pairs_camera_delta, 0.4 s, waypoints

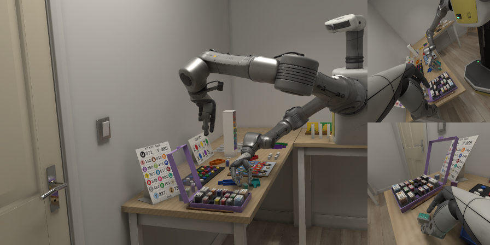R 268 268 1863, 21 87 -45, -97 12 -22, 17, tips 15 27 134, 16 74 136, 7 47 80, -11 43 71. L 89 27 1464, 5 99 16, -30 17 -94, 29, tips 14 -20 134, 17 -82 136, 7 -47 80, -11 -43 71. Base. Camera 609, -6 -99 -16

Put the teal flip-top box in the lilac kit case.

R: position x=+4 y=+9 z=-7 rotation rx=+0.0 ry=+0.1 rz=+0.1 grip=+1 thumb thumb_x=+0 thumb_y=+0 thumb_z=+0 index index_x=+0 index_y=+0 index_z=+0 middle middle_x=+0 middle_y=+0 middle_z=+0 ring ring_x=+0 ring_y=+0 ring_z=+0 | L: position x=+0 y=+0 z=+0 rotation rx=-0.1 ry=+0.0 rz=+0.0 grip=+1 middle middle_x=+0 middle_y=+0 middle_z=+0 ring ring_x=+0 ring_y=+0 ring_z=+0 | base forward=+0 left=+0 turn_left=+0.0
